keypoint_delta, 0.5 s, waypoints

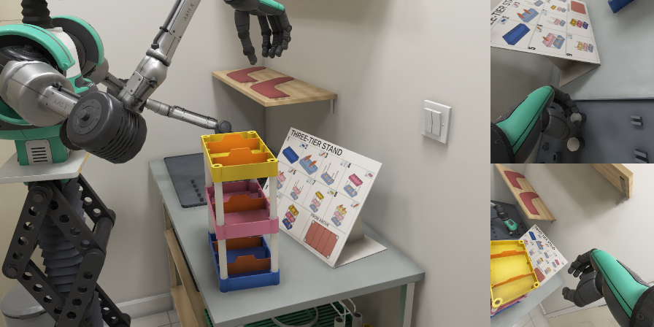R 25 119 950, 10 99 12, 65 -16 74, 29, tips 15 25 124, 21 69 125, 4 69 125, -12 70 122, -28 72 109. L 6 652 1577, 14 97 20, -80 0 60, 14, tips 15 -32 124, 24 -59 125, 6 -62 125, -10 -40 62, -21 -40 56. Base. Camera 694, -1 34 94, 100 4 0

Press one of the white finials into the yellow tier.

R500500501497501496503499502t500500500i500500500m500500500r500500500l500500500 L500493500511500492489500509t501495499i500504499m500503499r500499498l500499498 B500500500
